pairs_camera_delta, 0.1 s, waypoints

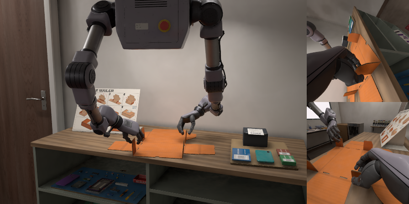R 179 166 1628, -15 90 -41, -98 -8 20, 23, tips 15 27 124, 22 65 125, 5 65 125, -12 65 122, -32 66 109. L -95 196 1465, 13 68 73, -99 4 14, 22, tips 15 -28 124, 22 -65 125, 5 -66 125, -11 -40 67, -27 -38 60. Base. Camera 498, -1 -99 -17

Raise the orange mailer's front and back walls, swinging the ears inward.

R: position x=-1 y=+2 z=-1 rotation rx=+1.0 ry=+0.0 rz=-0.1 grip=-14 thumb thumb_x=+0 thumb_y=+6 thumb_z=+0 index index_x=-1 index_y=-9 index_z=+0 middle middle_x=+0 middle_y=-8 middle_z=+0 ring ring_x=+0 ring_y=-8 ring_z=+0 little little_x=+2 little_y=-8 little_z=+0 | L: position x=+1 y=+2 z=+2 rotation rx=-0.7 ry=+0.2 rz=-0.1 grip=-13 thumb thumb_x=+0 thumb_y=-6 thumb_z=+0 index index_x=-1 index_y=+8 index_z=+0 middle middle_x=+0 middle_y=+8 middle_z=+0 ring ring_x=+0 ring_y=+0 ring_z=+0 little little_x=+0 little_y=+0 little_z=+0 | base forward=+0 left=+0 turn_left=+0.0
